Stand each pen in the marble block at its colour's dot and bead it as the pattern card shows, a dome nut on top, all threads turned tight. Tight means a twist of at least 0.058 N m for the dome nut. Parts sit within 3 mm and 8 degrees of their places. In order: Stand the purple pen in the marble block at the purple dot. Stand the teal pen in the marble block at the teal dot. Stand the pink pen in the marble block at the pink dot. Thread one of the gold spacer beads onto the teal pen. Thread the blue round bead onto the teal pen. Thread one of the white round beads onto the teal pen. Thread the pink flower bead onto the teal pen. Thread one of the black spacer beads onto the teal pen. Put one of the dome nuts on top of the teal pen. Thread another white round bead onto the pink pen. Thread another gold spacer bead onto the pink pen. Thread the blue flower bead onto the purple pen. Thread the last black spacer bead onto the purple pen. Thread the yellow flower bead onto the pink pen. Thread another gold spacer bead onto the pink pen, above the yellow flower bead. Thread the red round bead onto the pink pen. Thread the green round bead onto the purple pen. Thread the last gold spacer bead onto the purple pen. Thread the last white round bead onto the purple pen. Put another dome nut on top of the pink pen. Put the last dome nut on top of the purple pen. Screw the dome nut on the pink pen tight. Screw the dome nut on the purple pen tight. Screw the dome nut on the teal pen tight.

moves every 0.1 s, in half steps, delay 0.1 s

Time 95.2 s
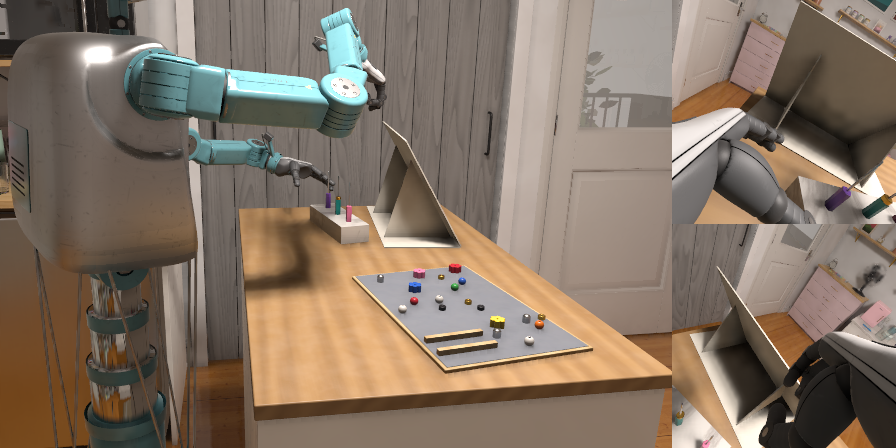C516 R522535623491598515587500550013t517527606i517567608m506544574e504525540 L487591690548537420418488445096t515512623i521394624m504394625e398559662

R556500403499518499500
R556500403499518501500
R556500403499516501500
R557500404500516500500
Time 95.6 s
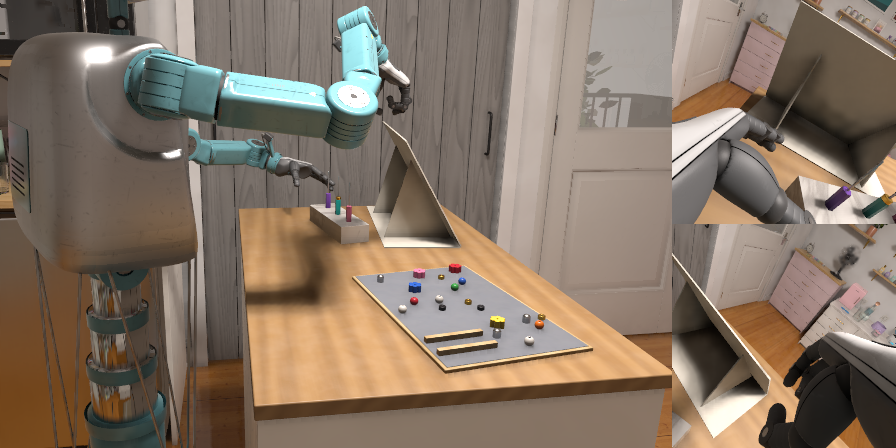C516 R534535602493598516592500538013t517527606i517567608m506544574e507527524 L487591690548537420418488445096t515512623i521394624m504394625e398559662

R556500403500516500500
R556500403499518501500e499496426
R556500403499518501500e496492429
R557500404500518500500
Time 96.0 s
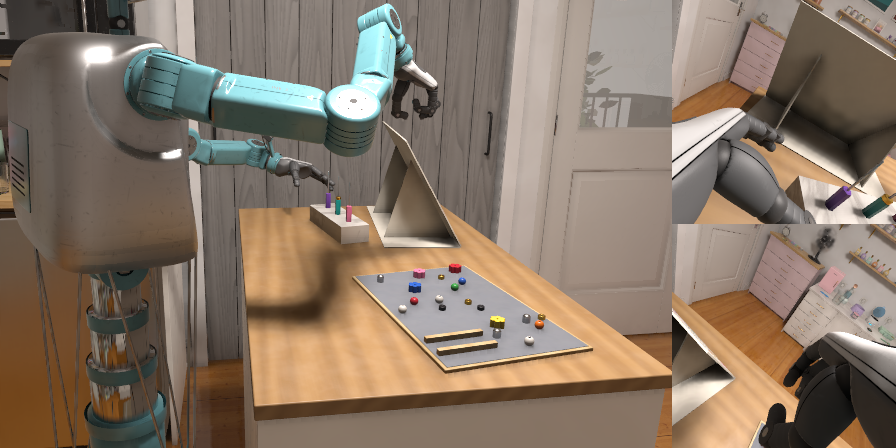C516 R546535581495598517596501526013t517527606i517567608m506544574e507527508 L487591690548537420418488445096t515512623i521394624m504394625e398559662

R557500404499516499500
R556500403499516499500
R554508404500518500500
R552522408500518500500
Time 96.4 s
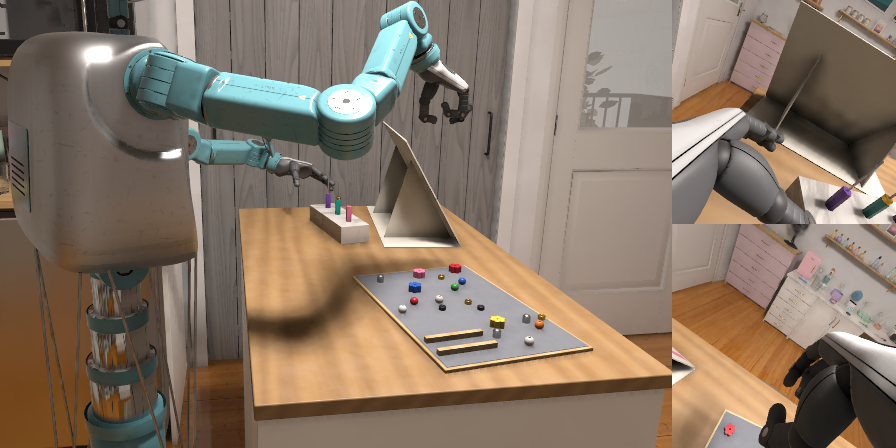C516 R558535561497598517599500514013t517527606i517567608m506544574e505526495 L487591690548537420418488445096t515512623i521394624m504394625e398558662

R543548428499514501500
R528580454500510500500
R516602475499506499500
R507610486499504499500
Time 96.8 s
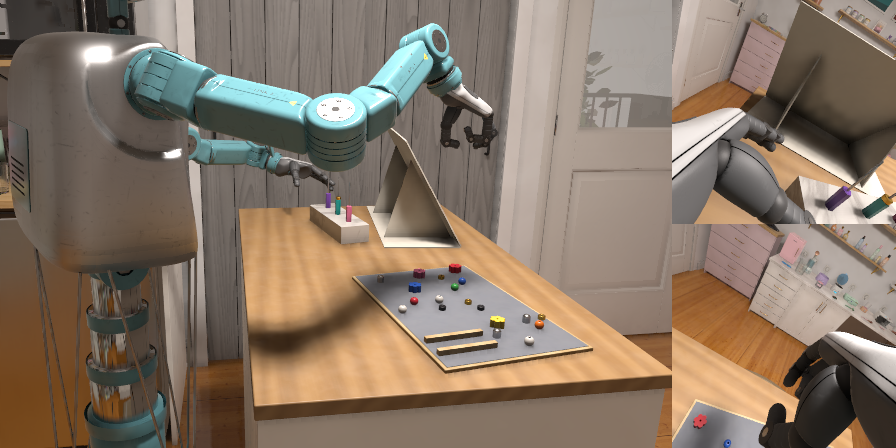C516 R565550550498598517600501506013t517527606i517567608m506544574e501531486 L487591690548537420418488445096t515512623i521394624m504394625e398559662

R505612490500504500500
R505612490500504500500
R506612489500504500500
R506612489500504500500
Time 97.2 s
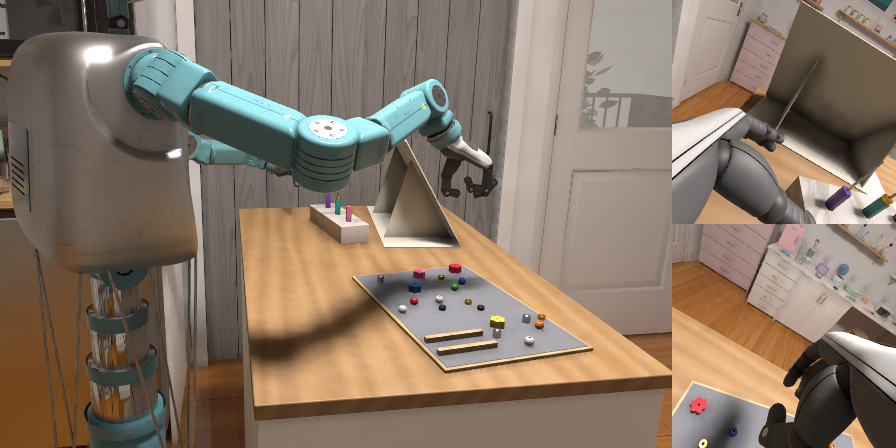C516 R567574548499599517600501503013t517527606i517567608m506544574e497538482 L487591690548537420418488445096t515512623i521394624m504394625e398559662

R505612490500504500500
R505610490501504499500
R505602490501504499500
R505588490500504500500
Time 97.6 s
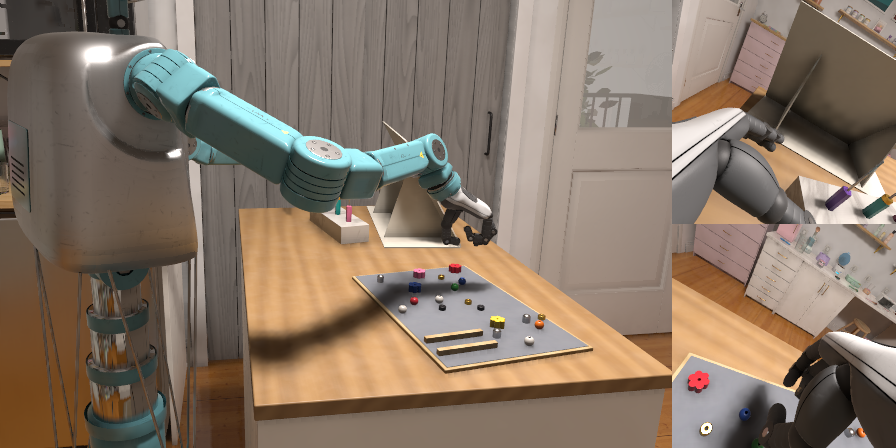C516 R568598545499598518600501501013t517527606i517567608m506544574e494546483 L487591690548537420418488445096t515512623i521394624m504394625e398559662

R503562495
R501528499
hold
hold
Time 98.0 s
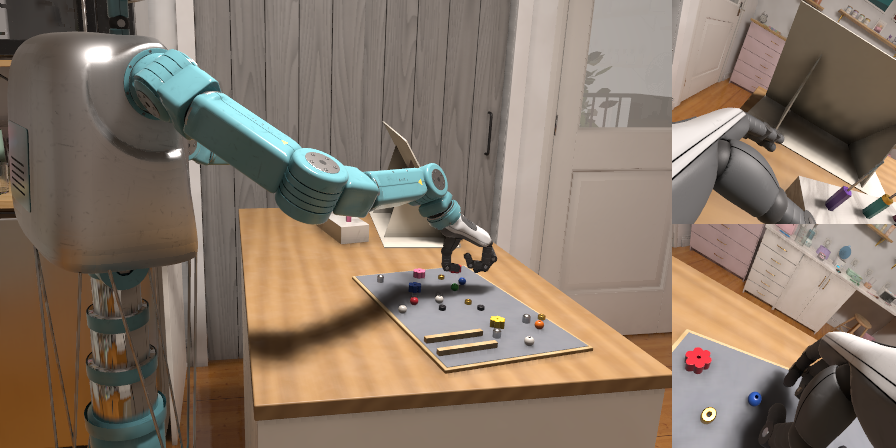C516 R568606545499598517600501500013t517527606i517567608m506544574e493549484 L487591690548537420418488445096t515512623i521394624m504394625e398559662

R498512515499500499500
R497526530
R497532527
R499528514e501510513
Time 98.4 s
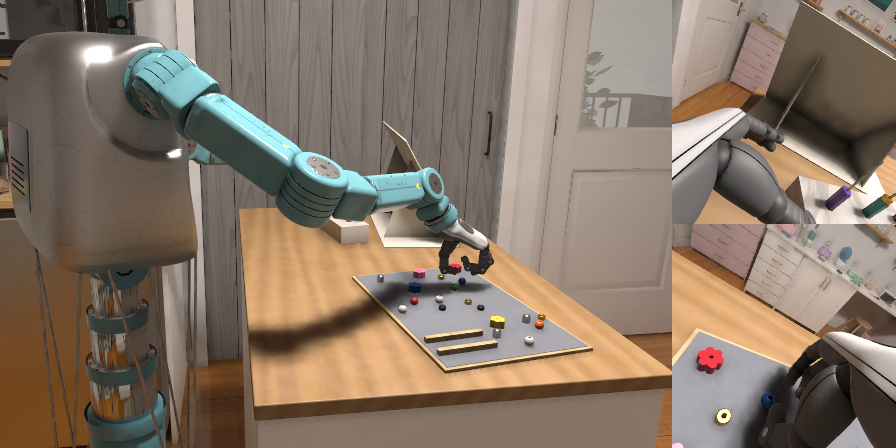C516 R568610549500599517600501500013t517527606i517567608m506544574e493552488 L487591690548537420418488445096t515512623i521394624m504394625e398559662

R500524506501500499500e500506506
R501520501
R500512500
hold
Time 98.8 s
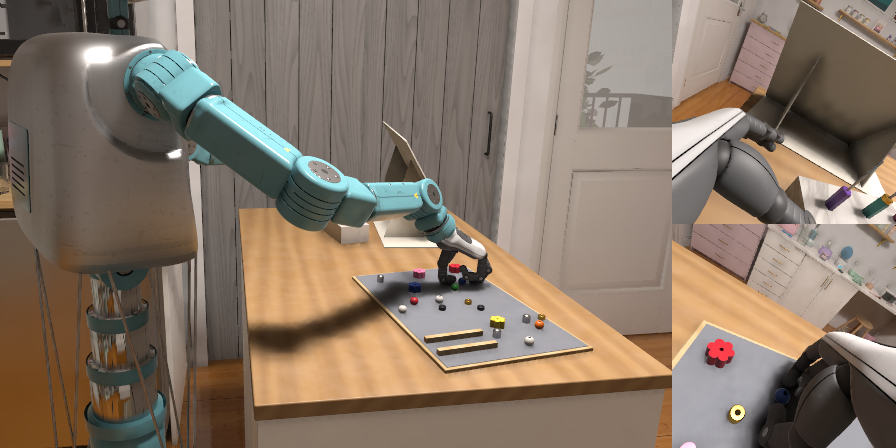C516 R568614550500598517600500500013t517527606i517567608m506544574e493554489 L487591690548537420418488445096t515512623i521394624m504394625e398559662

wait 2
Rt500505500i500495500
hold
Ri500495500
Ri501495500
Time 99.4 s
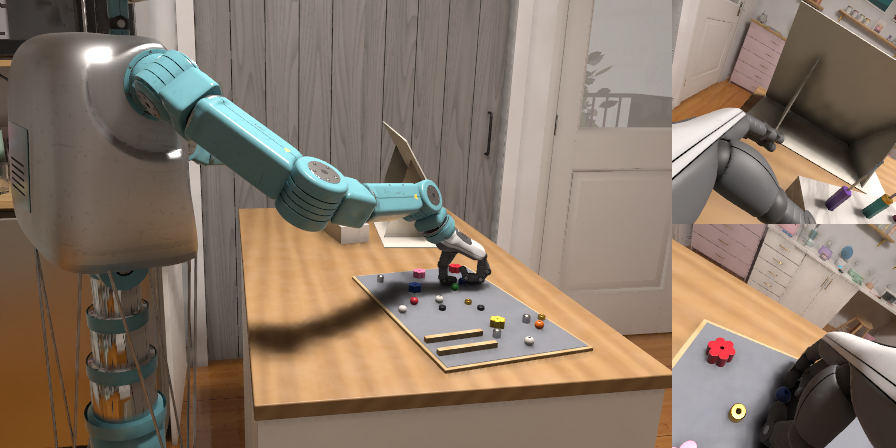C516 R568614550500598518600500500008t517531606i518563608m506544574e493554489 L487591690548537420418488445096t515512623i521394624m504394625e398559662

Rt500501500i501495500
Rt500501500i501495500
Rt500499500i500499499
Rt500501499i500498498m500500498
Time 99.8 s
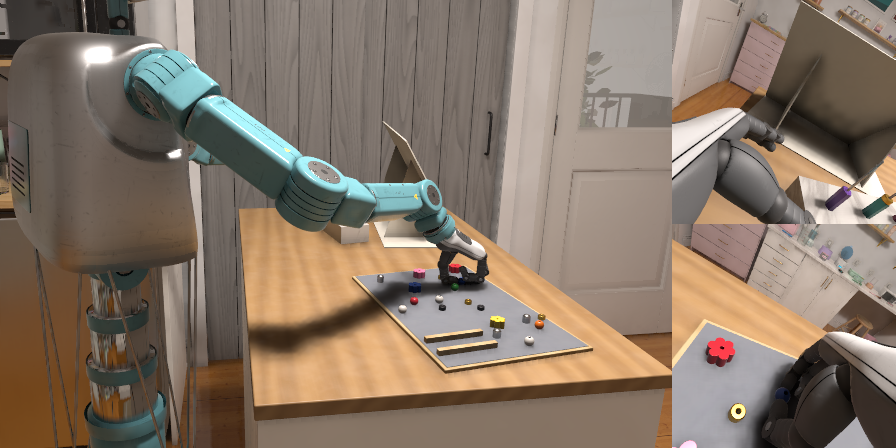C516 R568614550500598518600500500005t517531607i518559609m506544574e493554489 L487591690548537420418488445096t515512623i521394624m504394625e398559662

Rt500502498m500500497
Rt501504498i501496498m500500497
Rm500500497
Rm500500497
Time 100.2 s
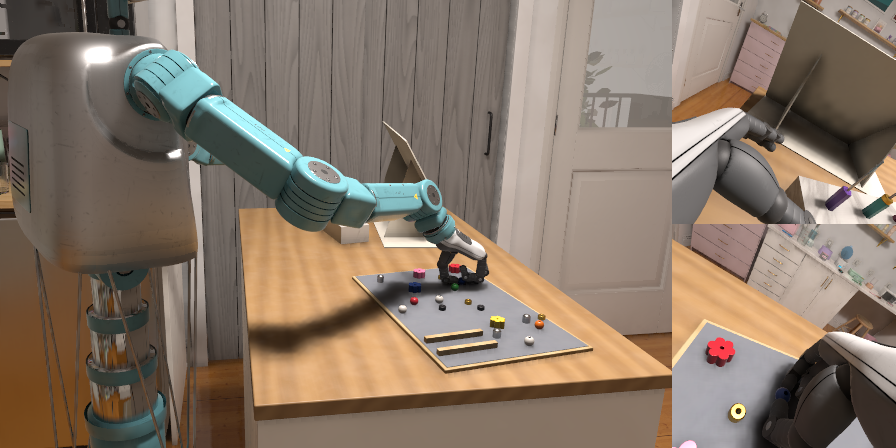C516 R568614550500598517600500500004t518532606i518559608m506544571e493554489 L487591690548537420418488445096t515512623i521394624m504394625e398559662

Ri500496499m500500497
R500496500m500500497
R500486500m500500497
R500468500
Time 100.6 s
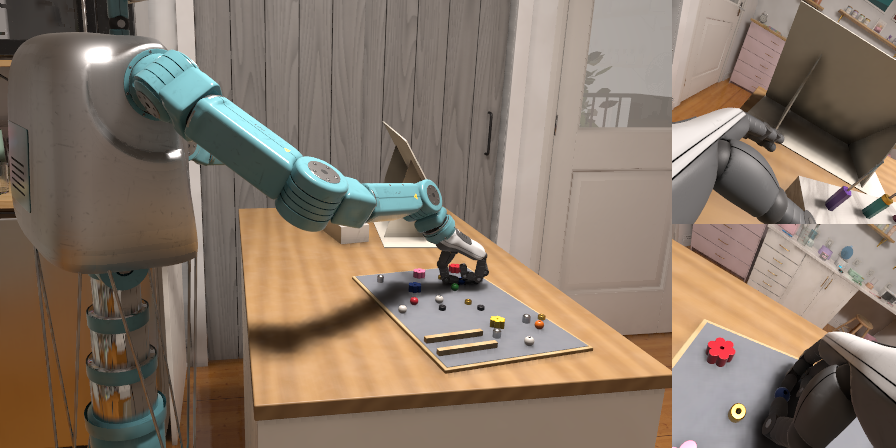C516 R568614550500598517600500500003t518533606i518559608m506544568e493553489 L487591690548537420418488445096t515512623i521394624m504394625e398559662

R500448503m500500497
R500426503499498499500
R497406505500494500500
R494394508500492500500
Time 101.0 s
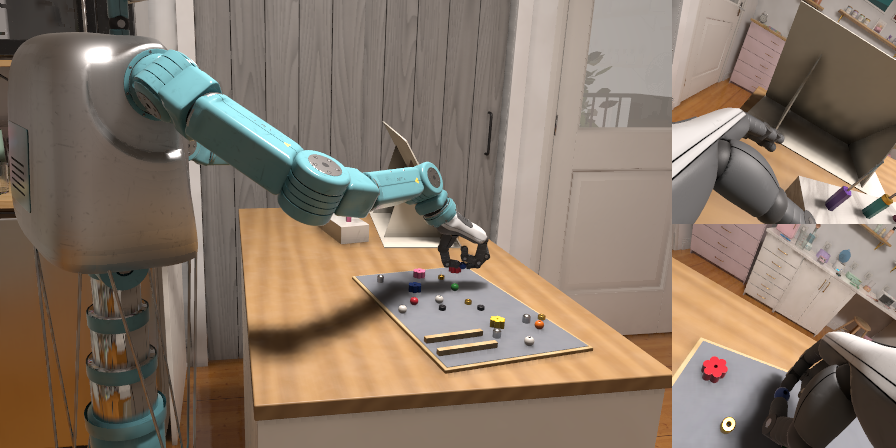C516 R567601550501599517600499501003t518533606i518559608m507544565e494548486 L487591690548537420418488445096t515512623i521394624m504394625e398559662

R495390510500492500500
R495390510499492501500e517458495
R495390510500492503500e517458501
R495390510501492501500e517462507
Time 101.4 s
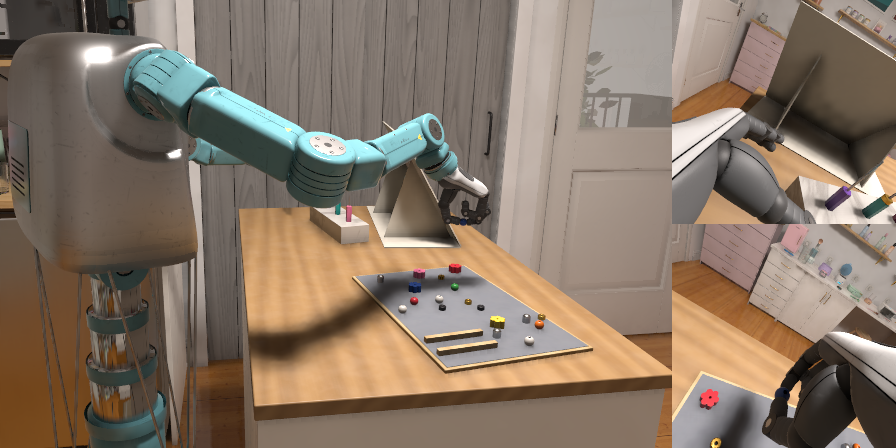C516 R566577552500599517600499507003t518533606i518559608m507544564e498539485 L487591690548537420418488445096t515512623i521394624m504394625e398559662

R495390510500492500500
R494392508500492500500
R495390510500492500500
R490394516499492501500
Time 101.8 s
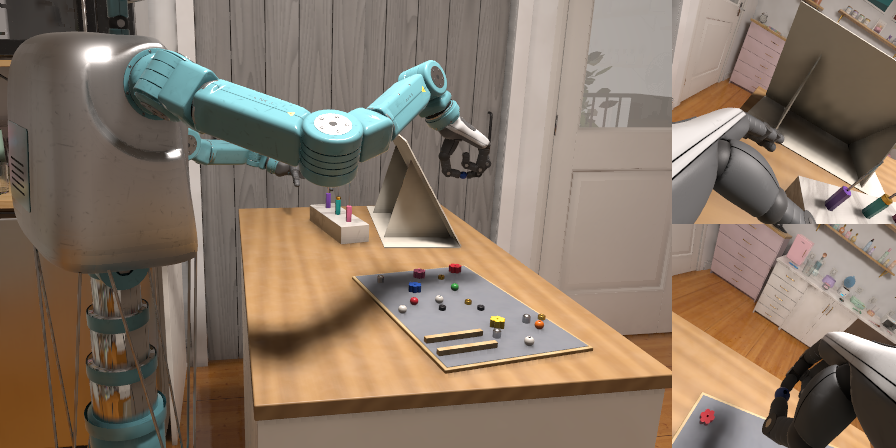C516 R565554554499598517599499512003t518533606i518559608m507544564e501532488 L487591690548537420418488445096t515512623i521394624m504394625e398559662

R482402532499490501500
R470426553500486500500
R457460575500482500500
R448486589500482500500
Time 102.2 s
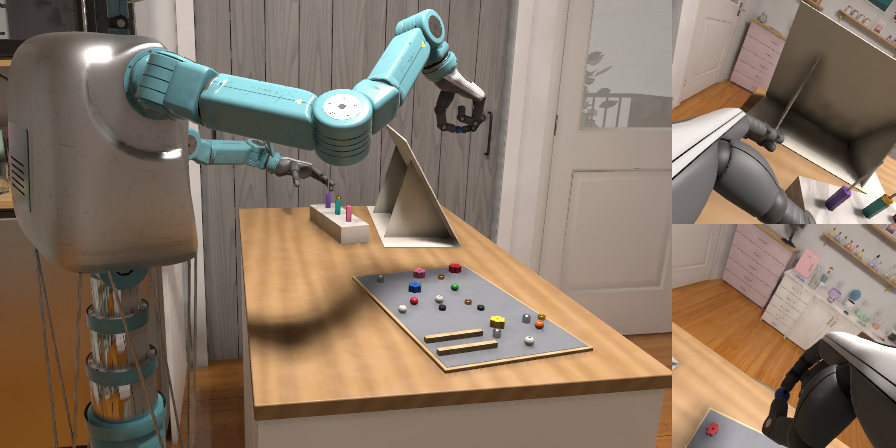C516 R560536562497599517598500521003t518533606i518559608m507544564e505527498 L487591690548537420418488445096t515512623i521394624m504394625e398559662

R445496594500482500500t499501499i501495497m500501500
R443500596500482500500e509500556
R443500596501482501500e508498557
R445500594501482501500
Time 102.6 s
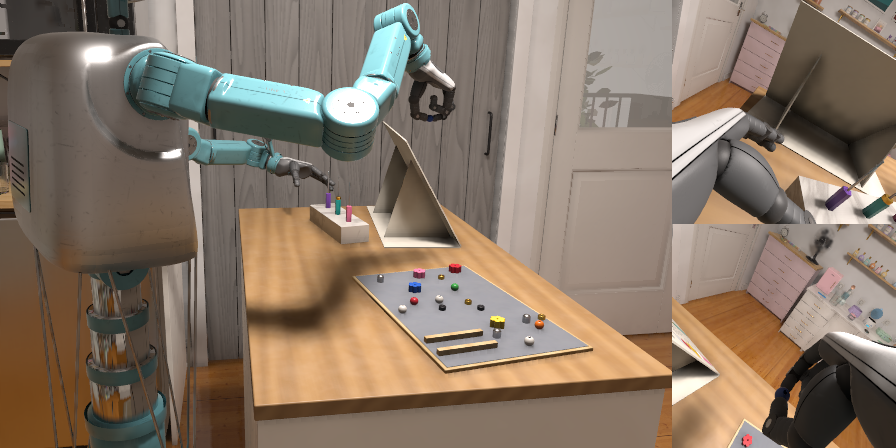C516 R548535582495599516594500534004t518533606i518559608m507544564e507528510 L487591690548537420418488445096t515512623i521394624m504394625e398559662

R445500594500480500500
R443500596500480500500
R443500596500482500500
R443500596501482499500
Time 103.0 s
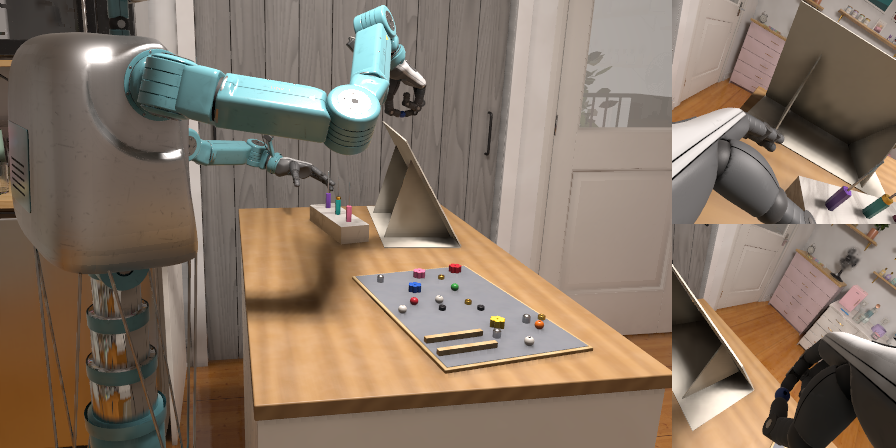C516 R535535602492599515588500547004t518533606i518559608m507545564e507527525 L487591690548537420418488445096t515512623i521394624m504394625e397559662

R445500594503482500500
R445502594501482501500
R445500594500482500500
R443504593500482500500e477482571
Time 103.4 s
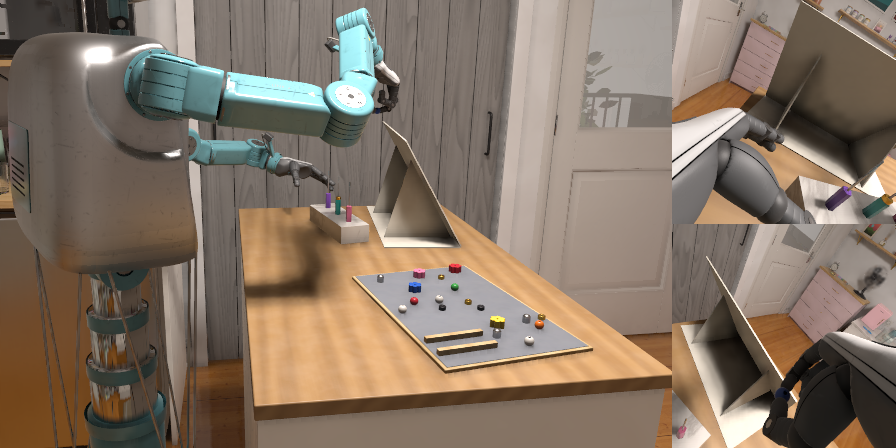C516 R523535623490599514581500558004t518533606i518559608m507545564e503526542 L487591690548537420418488445096t515512623i521394624m504394625e397559662

R443508593501480499500
R451530581501482499500
R464564562501486499500
R478592541501488501500
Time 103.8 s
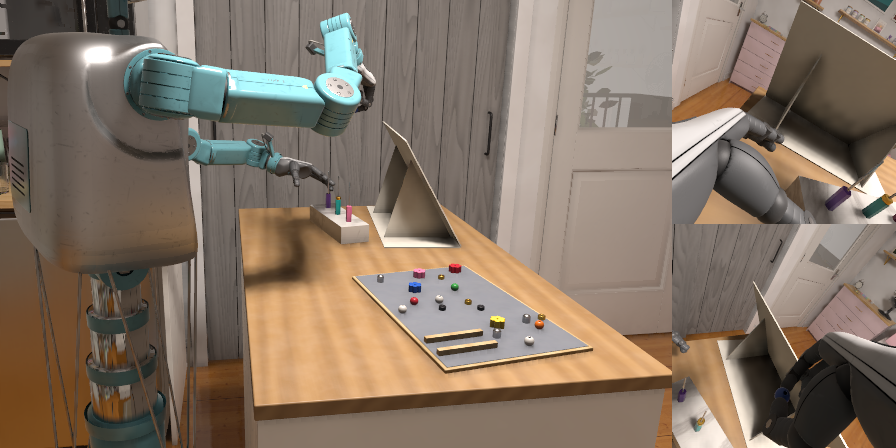C516 R512539641489599512573500569004t518533606i518559608m507545564e498526553 L487591690548537420418488445096t515512623i521394624m504394625e398559662

R487606525501490501500
R492608515501492499500
R491608514501492499500
R491600514500492500500
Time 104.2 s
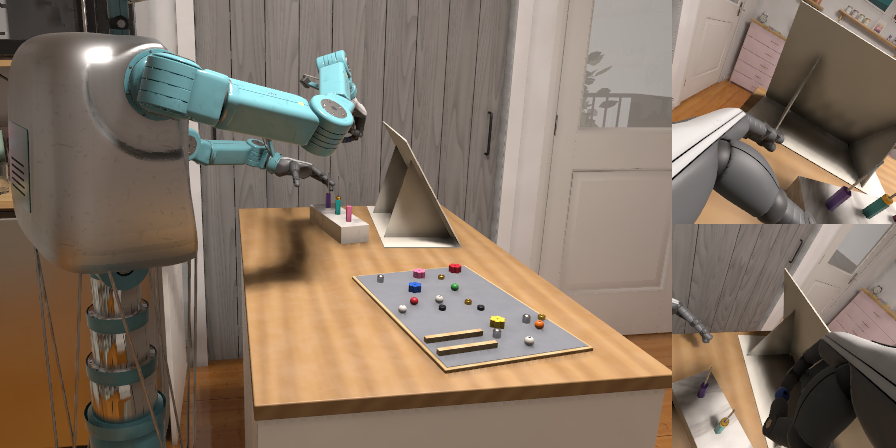C516 R509561646488599512568500574004t518533606i518559608m507545564e494539553 L487591690548537420418488445096t515512623i521394624m504394625e398559662

R492584512501494501500e488534495
R495554507
R499524501500498500500
R500506500
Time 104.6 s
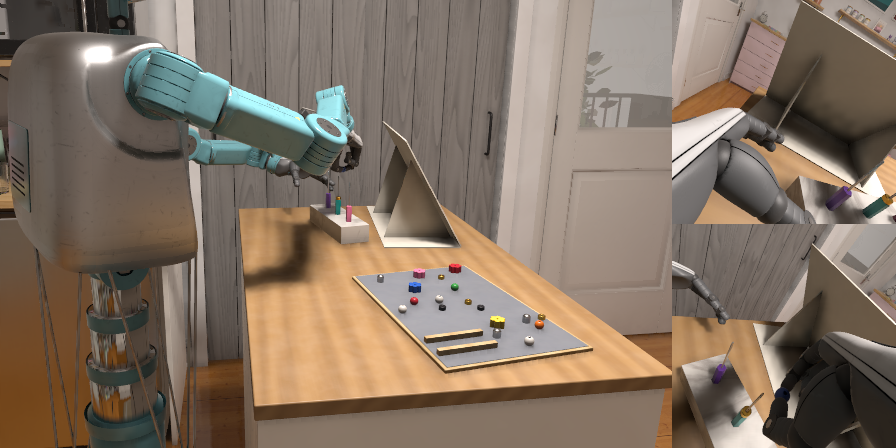C516 R507577648487598511565500576004t518533606i518559608m507545564e493544552 L487591690548537420418488445096t515512623i521394624m504394625e398559662

hold
hold
R495500507
R489502512
R486504515
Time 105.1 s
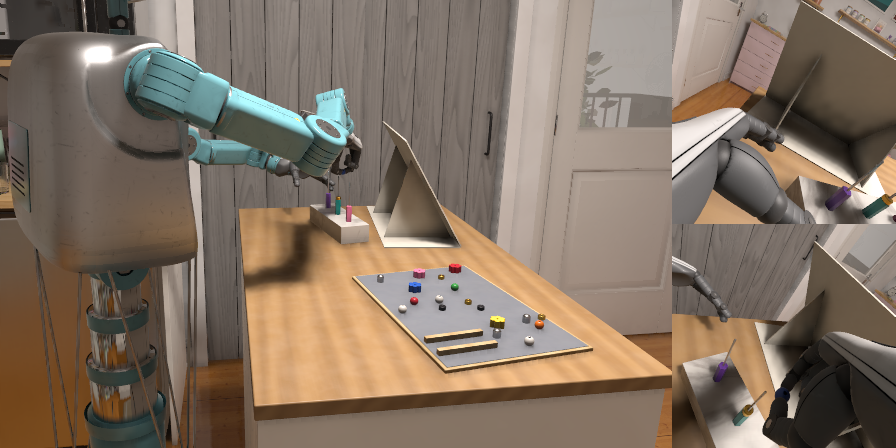C516 R506577649487598511564500576004t518533606i518559608m507545564e492544553 L487591690548537420418488445096t515512623i521394624m504394625e398559662

R489504512
R494504508
R498504504
R500506500
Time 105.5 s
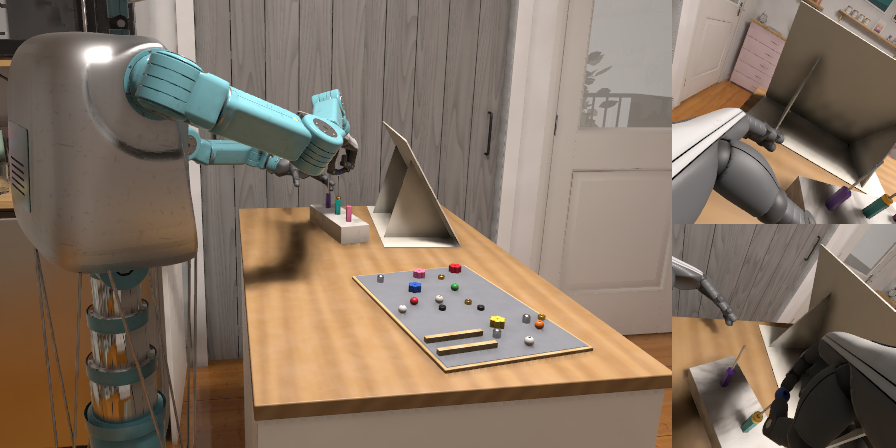C516 R505578651487598511564500576004t518533606i518559608m507545564e491544555 L487591690548537420418488445096t515512623i521394624m504394625e398559662

R500506500
R501506499
R500506500
hold
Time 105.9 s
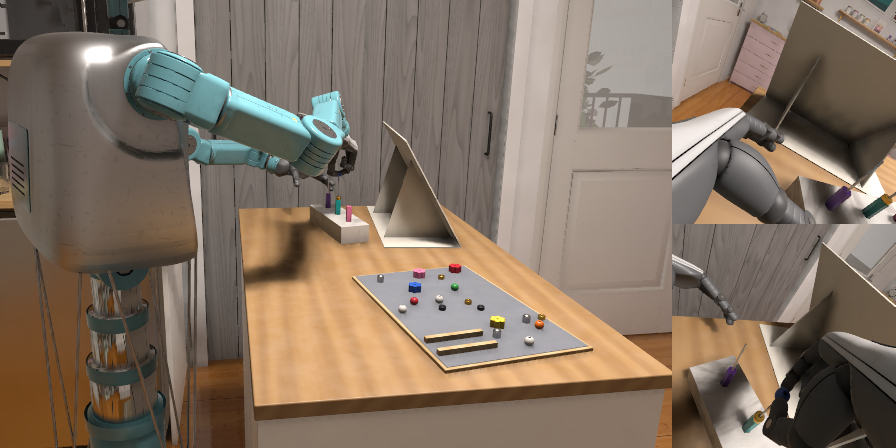C516 R505579651487598511564500576004t518533606i518559608m507545564e490544555 L487591690548537420418488445096t515512623i521394624m504394625e398559662

R500502500
hold
hold
R500516500
R500534500
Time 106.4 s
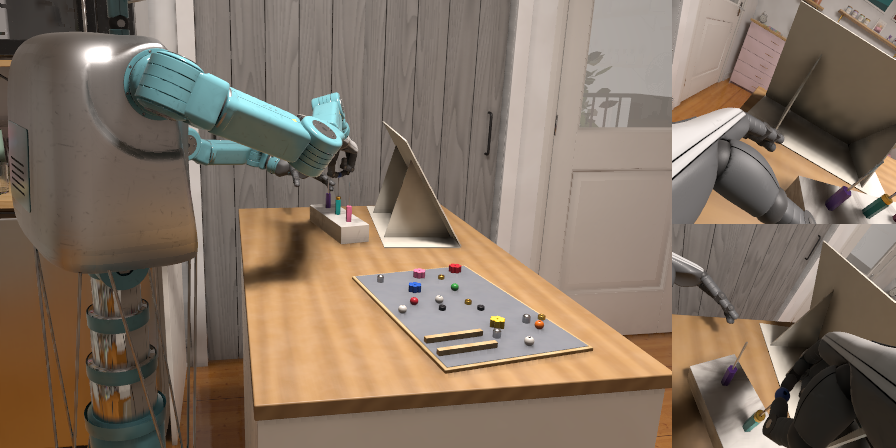C516 R505580651487598511565500576004t518533606i518559608m507545564e490545555 L487591690548537420418488445096t515512623i521394624m504394625e398559662

R500542500
R500542497
R499540499
R500534500501500499500
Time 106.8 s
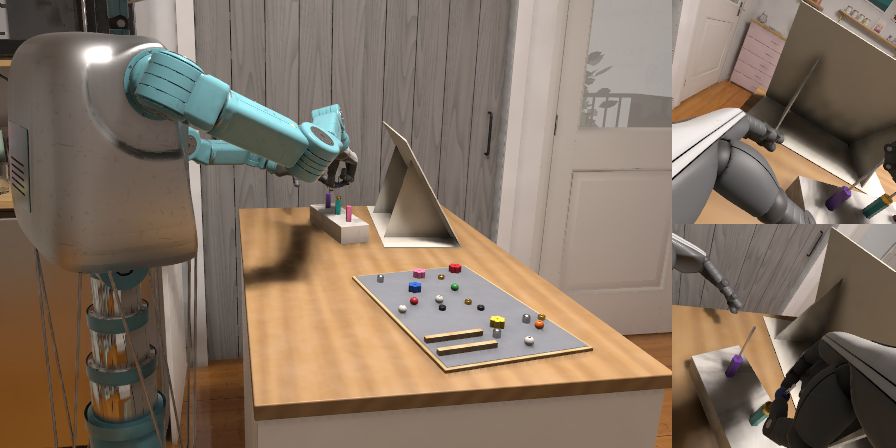C516 R504589651486598511565500576004t518533606i518559608m507545564e488549554 L487591690548537420418488445096t515512623i521394624m504394625e398559662

R500520500
hold
hold
R500500500
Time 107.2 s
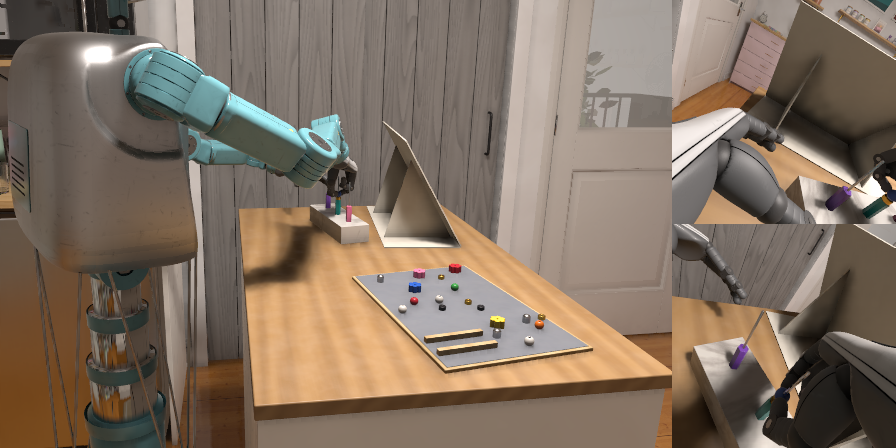C516 R505592651487598512564499576004t518533606i518559608m507545564e488550554 L487591690548537420418488445096t515512623i521394624m504394625e398559662

Rt499502499i501496499
Rt499501499i500498499
Rt500499500i500500499
Ri500501500
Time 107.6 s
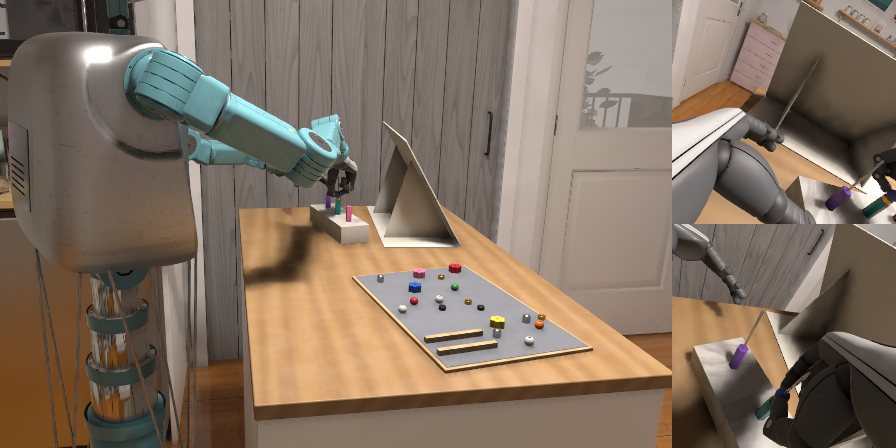C516 R505592651487598512564499576004t517533606i518559608m507545564e488550554 L487591690548537420418488445096t515512623i521394624m504394625e398559662

Rt501498500i500502500
Rt500497501i500502500
Rt500496501i500503499
Rt499495501i499506500m500499504
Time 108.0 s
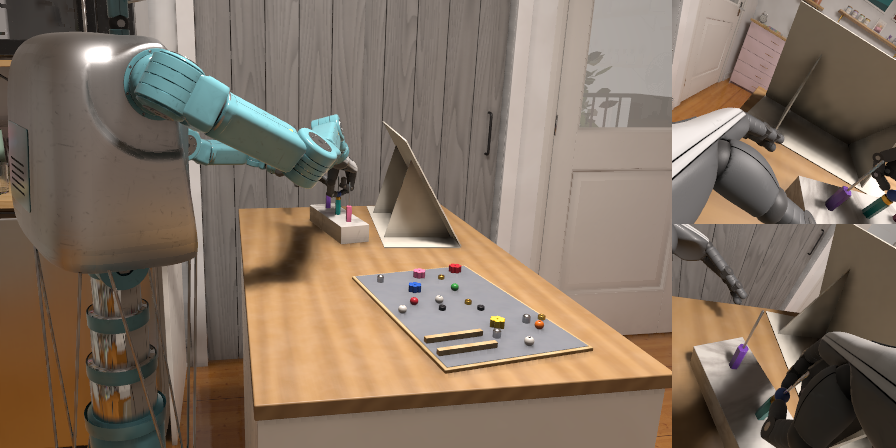C516 R505592651487598512564499576009t518529607i518562608m507545564e488550554 L487591690548537420418488445096t515512623i521394624m504394625e398559662

Rt499497499m500499507
Rm500499507
Rt500500499m500500506
R500484500
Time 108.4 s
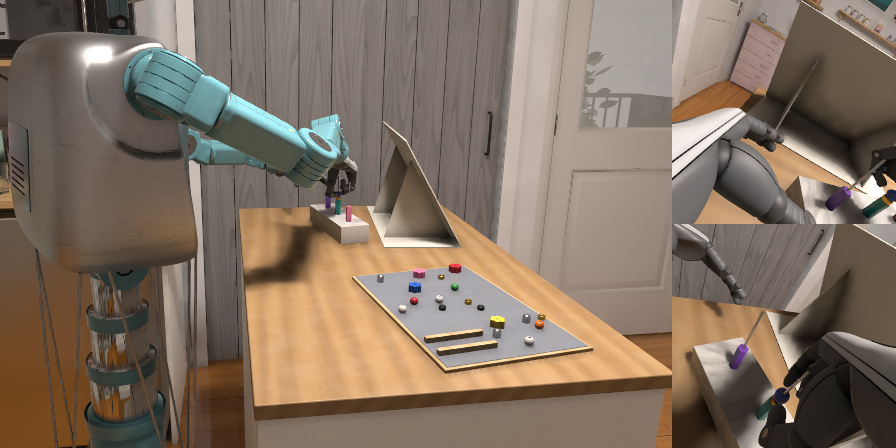C516 R505592651487598512564499576014t517526606i517567608m507543572e488550554 L487591690548537420418488445096t515512623i521394624m504394625e398559662

R500456500
R500436500
R500430500
R500428500e517462507
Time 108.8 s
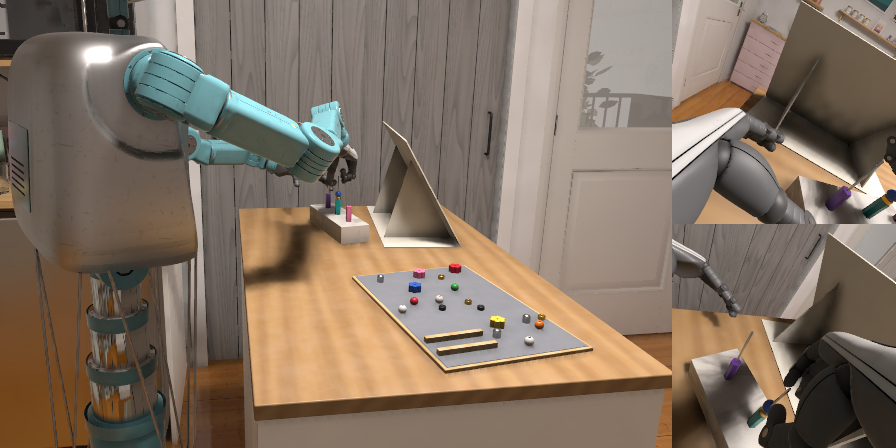C516 R505581651487598512565499576014t517526606i517567608m507544574e490546554 L487591690548537420418488445096t515512623i521394624m504394625e398559662

R500426500m500500501
R504438489499506501500
R507458472499514501500
R517478453500524500500
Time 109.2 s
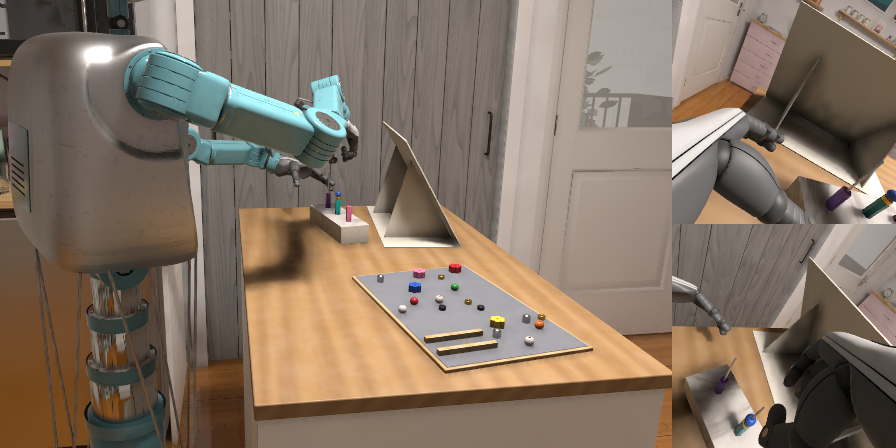C516 R505568648487598512568500573014t517526606i517567608m507543574e493540554 L487591690548537420418488445096t515512623i521394624m504394625e398559662

R522492435500532500500
R523500426500536500500
R523504426500538500500
R526510421499536501500
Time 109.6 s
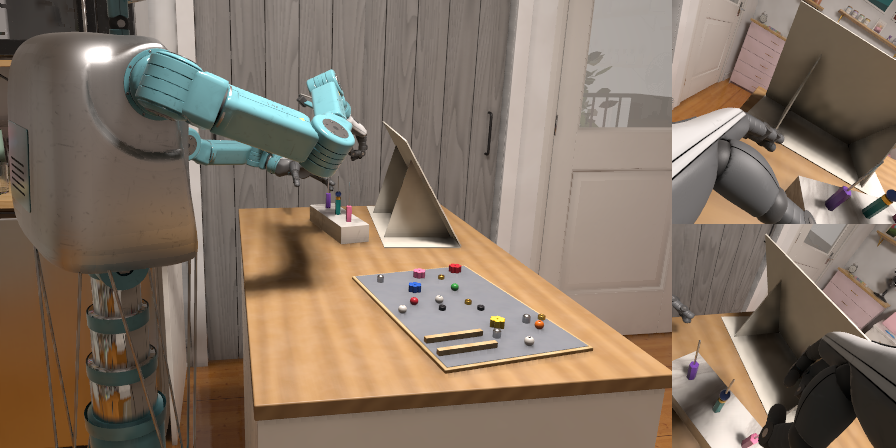C516 R510567634491598516584499554014t517526606i517567608m507543574e497544543 L487591690548537420418488445096t515512623i521394624m504394625e398559662

R529518413499532501500e515518436
R531526406497530500500e513518427
R531532403497530500500e509520423
R530534401499530501500
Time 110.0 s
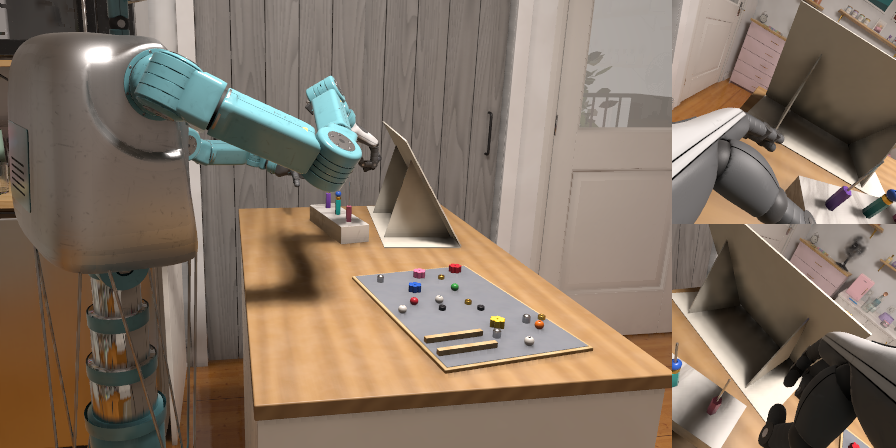C516 R517572614495598517595499533014t517526606i517567608m507543574e500548528 L487591690548537420418488445096t515512623i521394624m504394625e398559662

R532534400500530500500
R532534400500530500500
R532534400499530501500
R533534401499530501500
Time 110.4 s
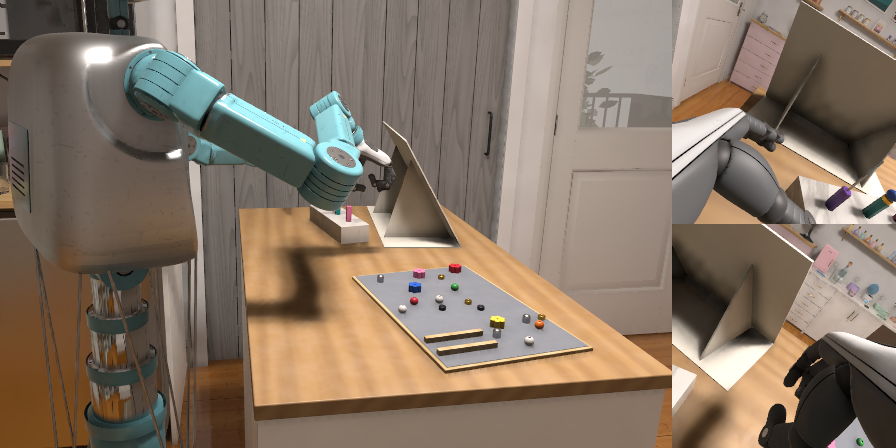C516 R524579593498598518599500511014t517526606i517567608m507543574e499552511 L487591690548537420418488445096t515512623i521394624m504394625e397559662

R531534403497530500500e489496421
R530534401499528499500
R532532400500528500500
R533534401500530500500
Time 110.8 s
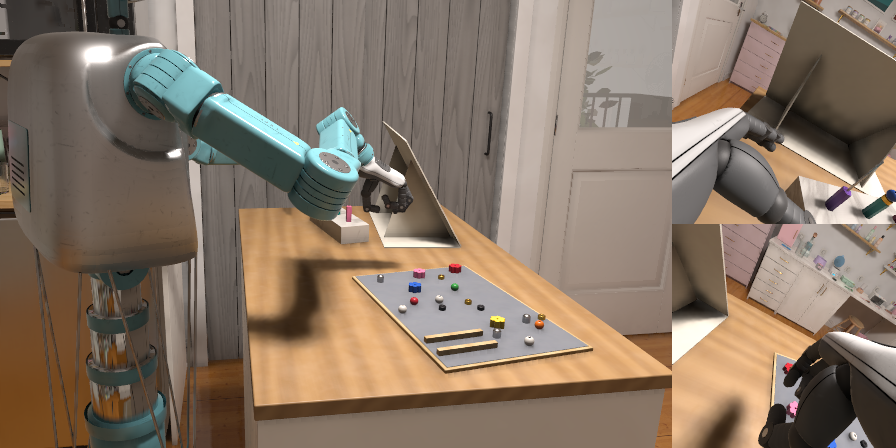C516 R532586572502598518599500490014t517526606i517567608m507543574e496551494 L487591690548537420418488445096t515512623i521394624m504394625e398559662

R533534401499530501500
R531534403499530501500
R532532400500530500500
R532532400499530499500e484470445
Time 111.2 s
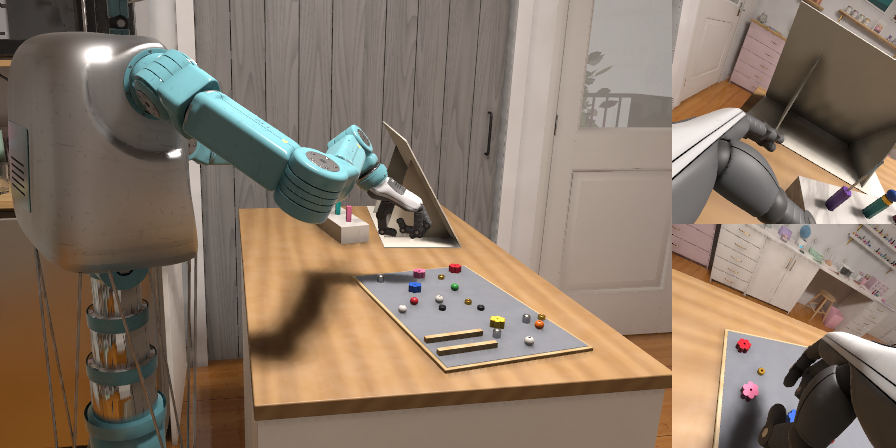C516 R539593551506598517595500468014t517526606i517567608m507543574e491548480 L487591690548537420418488445096t515512623i521394624m504394625e398559662

R531534403499530499500
R531536403500532500500
R530538404500534500500
R526536418500532500500
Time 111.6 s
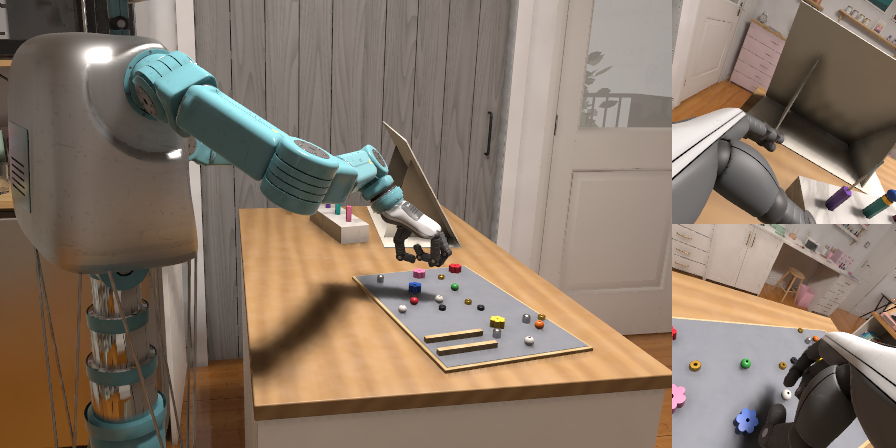C516 R546601530510598515584500446014t517526606i517567608m507543574e488542471 L487591690548537420418488445096t515512623i521394624m504394625e397559662

R521532436499526501500
R514522461497518500500
R505510485499508499500
R500502497
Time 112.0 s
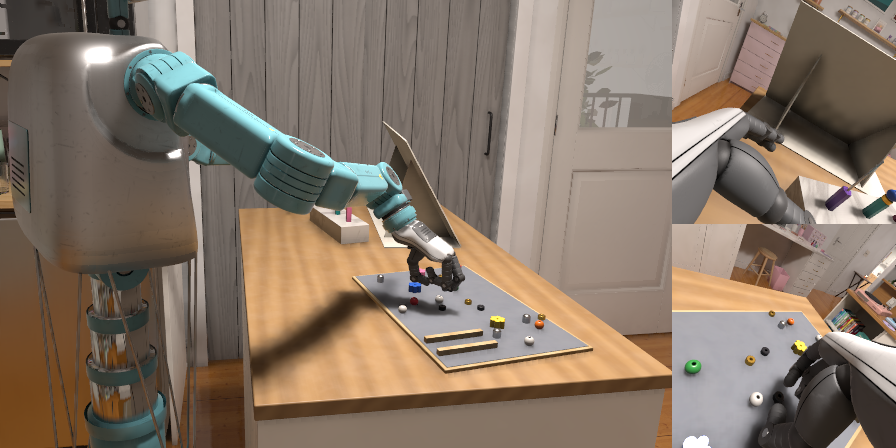C516 R549606521511599513576500435014t517526606i517567608m507543574e487542470 L487591690548537420418488445096t515512623i521394624m504394625e397559662

hold
hold
R505508509
R513520521
R516530524501500501500
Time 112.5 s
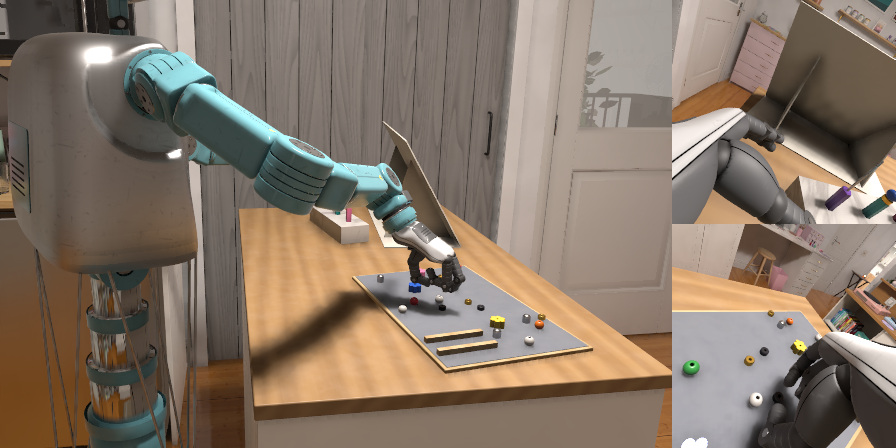C516 R550607522511599513576500435014t517526606i517567608m507543574e487545472 L487591690548537420418488445096t515512623i521394624m504394625e398559662

R510530515
R504526504
R500522500
R500516500
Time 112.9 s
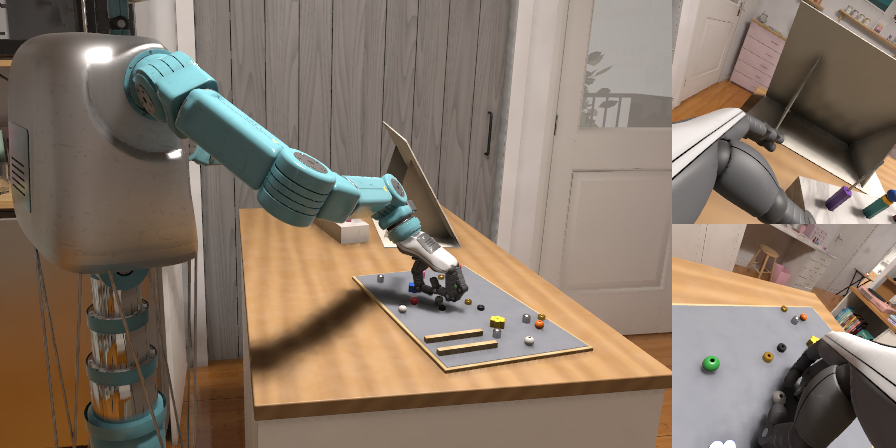C516 R552613524511599513576500435014t517526606i517567608m507543574e487549475 L487591690548537420418488445096t515512623i521394624m504394625e397559662

hold
hold
hold
hold
Ri500499500
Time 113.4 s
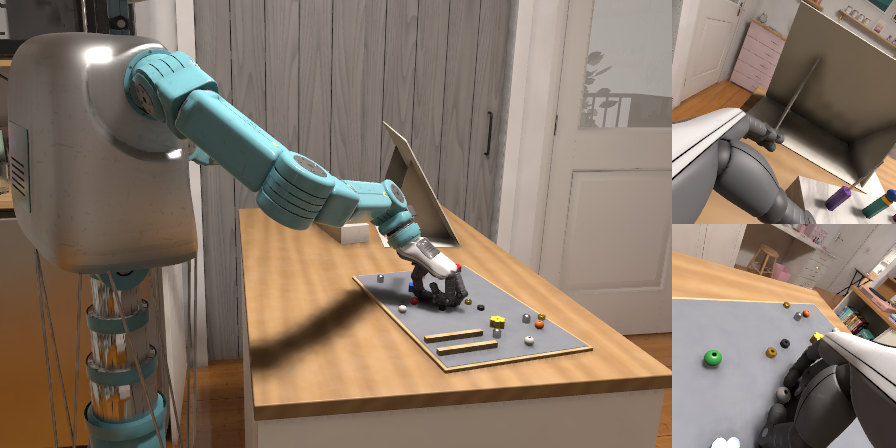C516 R552614524511598513576500435014t517526606i517567608m507543574e487549475 L487591690548537420418488445096t515512623i521394624m504394625e397559662

Rt500505500i500495500
hold
Ri500495500
Ri501495500
Rt500501500i500495500
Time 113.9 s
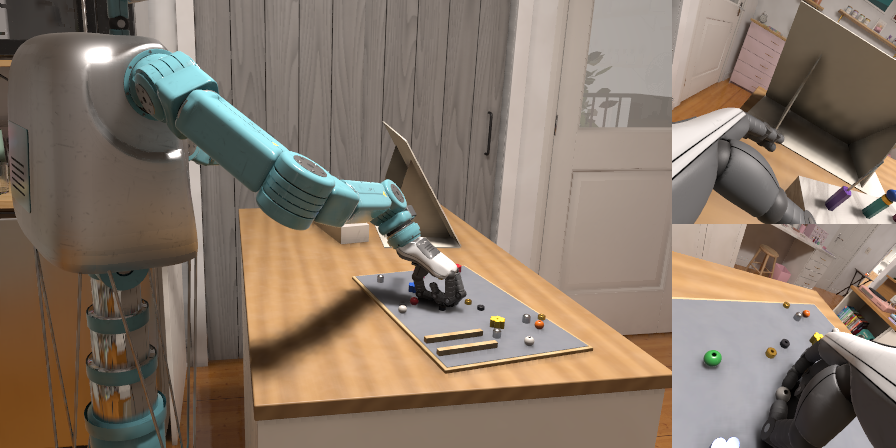C516 R552614524511598513576500435006t517531606i518561608m507543574e487549475 L487591690548537420418488445096t515512623i521394624m504394625e398559662

Rt501502500i501495500
Rt500499500i500499499
Rt500501499i500498498m500500498
Rt500502499i500498498m500500497
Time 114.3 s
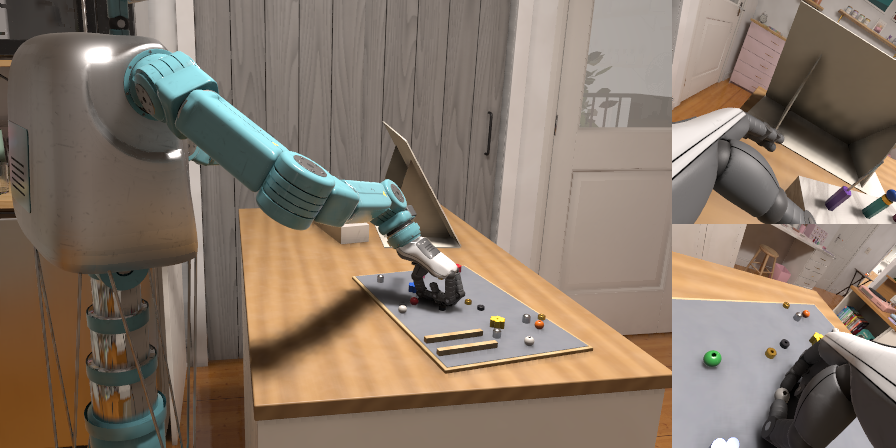C516 R552614524511598513576500435005t518531606i518559608m507544574e487549475 L487591690548537420418488445096t515512623i521394624m504394625e398559662

Rt501504498i501496498m500500497
Rt500503499m500500497
Rt500503499i501496499m500500497
Rm500500497
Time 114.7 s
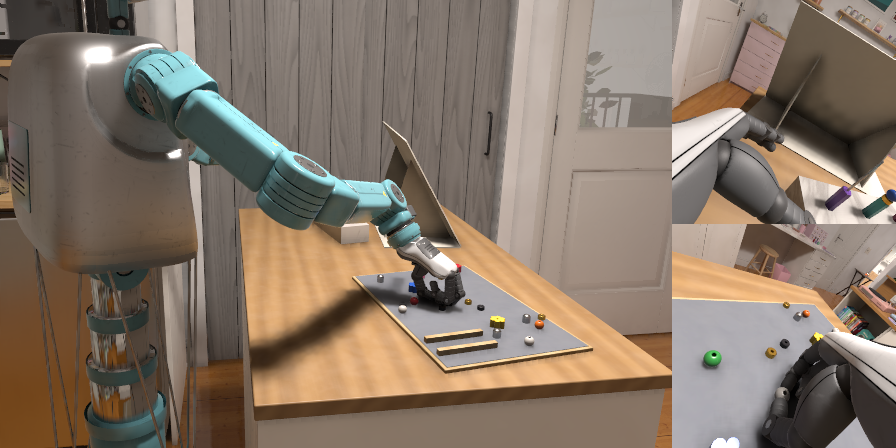C516 R552614524511598513576500435003t518533606i519559608m507544570e487549475 L487591690548537420418488445096t515512623i521394624m504394625e398559662

Rm500500497
hold
R500496500m500500497
R500486500
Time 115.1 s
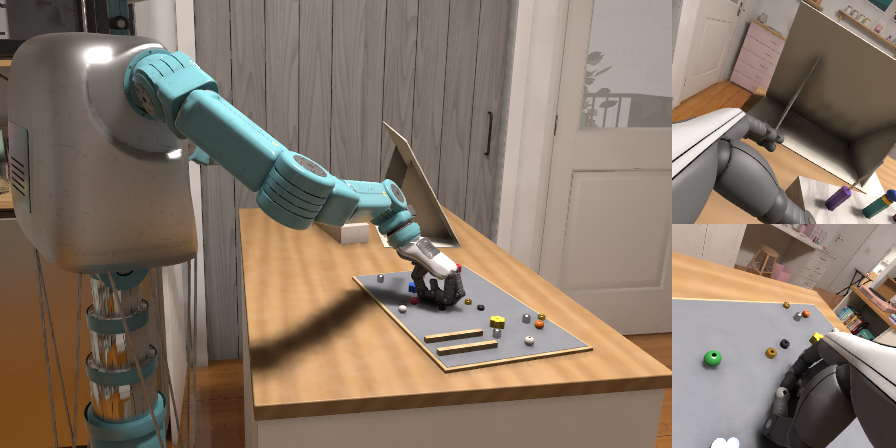C516 R552614524511598513576500435003t518533606i519559608m507544567e487549475 L487591690548537420418488445096t515512623i521394624m504394625e398559662

R498468507500498500500
R495452515500496500500m500501498
R488444538500490500500e512482505
R478440565500484500500
